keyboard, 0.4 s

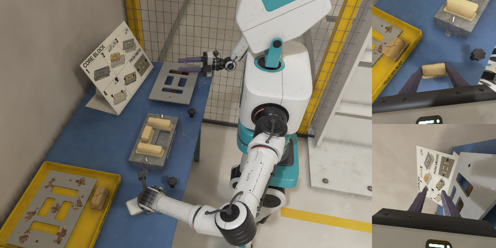R -28 1004 1369, -100 0 -4, 0 100 0, 47. L -168 1091 621, -24 86 46, 89 0 47, 75. Base. Camera 1942, 0 73 69, 100 0 0

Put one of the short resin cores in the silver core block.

L> r21 x10
